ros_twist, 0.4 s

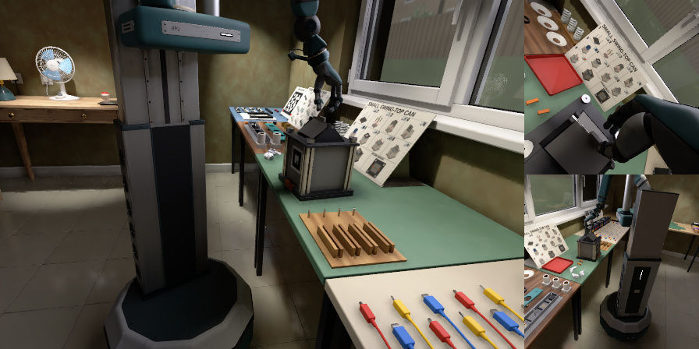R 245 410 984, 7 -14 -99, 28 95 -12, 22, tips 15 28 125, 23 65 126, 7 66 125. Base. Camera 841 -288 1095, -74 57 -36, 60 80 5

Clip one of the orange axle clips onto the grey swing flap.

twist: {linear: {x: 0.000, y: 0.001, z: 0.015}, angular: {x: 0.00, y: 0.00, z: 0.00}}
gripper: {position: 0.022}
thumb: {thumb_x: 0.000, thumb_y: 0.000, thumb_z: 0.000}
index: {index_x: 0.000, index_y: 0.000, index_z: 0.000}
middle: {middle_x: 0.000, middle_y: 0.000, middle_z: 0.000}
cmd_vel: {linear: {x: 0.000, y: 0.000}, angular: {z: 0.000}}
